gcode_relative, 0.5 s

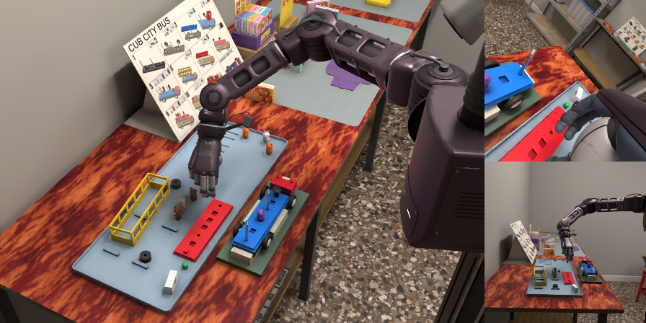R 487 -229 109, -1 0 -100, 14 99 0, 26, tips 13 20 105, 20 59 106, 5 59 105, -8 34 55, -18 33 50. Base. Camera 332 675 987, 7 -75 -66, -100 -10 0

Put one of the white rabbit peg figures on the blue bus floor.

G91 G1 X45.9 Y-15.0 Z-18.4 A0.0 B-0.1 C-39.4 S26.5
